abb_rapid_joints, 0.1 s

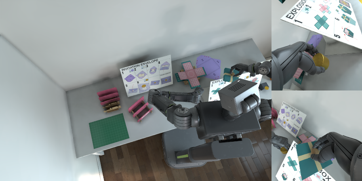R joints -5 93 -8 130 100 -36 13, 389 -239 345, -17 37 -91, 90 44 0, 16, tips 12 24 104, 20 51 105, 4 53 104, -8 36 47, -19 35 43. L joints 47 27 -102 116 1 -61 64, 339 -43 128, 11 -3 -99, -70 71 -10, 41, tips 13 -12 105, 20 -65 105, 4 -66 105, -8 -35 48, -18 -35 43. Torso joints 877. Base. Camera -131 428 1556, 36 2 -93, -9 -99 -5
T_ROB_R: MoveAbsJ [-5.1,92.8,-8.1,129.6,99.8,-36.5,13.1], vmax, fine, tool0;
T_ROB_R: g_MoveTo 15.6;
T_ROB_R: Set_thumb [11.9,23.6,104.4];
T_ROB_R: Set_index [19.9,50.5,105.0];
T_ROB_R: Set_middle [4.4,52.9,104.4];
T_ROB_R: Set_ring [-8.1,36.2,46.8];
T_ROB_R: Set_little [-18.5,35.0,42.7];
T_ROB_L: MoveAbsJ [47.0,27.4,-102.1,116.5,1.1,-61.1,64.1], vmax, fine, tool0;
T_ROB_L: g_MoveTo 41.4;
T_ROB_L: Set_thumb [12.7,-11.6,104.6];
T_ROB_L: Set_index [20.1,-65.3,105.3];
T_ROB_L: Set_middle [3.8,-65.7,105.3];
T_ROB_L: Set_ring [-8.3,-35.1,47.6];
T_ROB_L: Set_little [-18.4,-35.2,42.6];
Set_torso [876.5];
Set_base [0.0,0.0,0.0];

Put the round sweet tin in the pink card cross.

T_ROB_R: MoveAbsJ [-4.9,93.3,-8.3,129.7,100.2,-36.2,13.0], vmax, fine, tool0;
T_ROB_R: g_MoveTo 0.0;
T_ROB_R: Set_thumb [13.7,43.5,97.4];
T_ROB_R: Set_index [18.4,42.1,102.1];
T_ROB_R: Set_middle [4.3,42.2,99.5];
T_ROB_R: Set_ring [-8.2,36.4,46.7];
T_ROB_R: Set_little [-18.3,35.0,42.6];
T_ROB_L: MoveAbsJ [52.8,26.1,-99.6,108.3,9.3,-55.2,62.3], vmax, fine, tool0;
T_ROB_L: g_MoveTo 26.4;
T_ROB_L: Set_thumb [15.7,-54.6,87.6];
T_ROB_L: Set_index [17.7,-41.7,99.2];
T_ROB_L: Set_middle [4.2,-42.4,97.1];
T_ROB_L: Set_ring [-8.3,-36.1,46.6];
T_ROB_L: Set_little [-18.1,-35.2,42.5];
Set_torso [875.6];
Set_base [-0.1,0.0,0.0];
